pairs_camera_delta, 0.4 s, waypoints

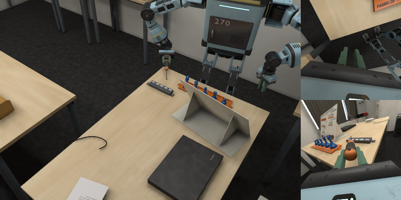R 115 -264 1865, -3 74 -67, -100 -1 3, 31. L 669 -71 1580, -1 72 69, -39 -64 66, 21. Base. Camera 1898, 0 -73 -69

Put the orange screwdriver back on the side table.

R: position x=+0 y=+4 z=+2 rotation rx=+0.0 ry=+0.0 rz=+0.1 grip=-31 | L: position x=+0 y=+0 z=+0 | base forward=+0 left=+0 turn_left=+0.0
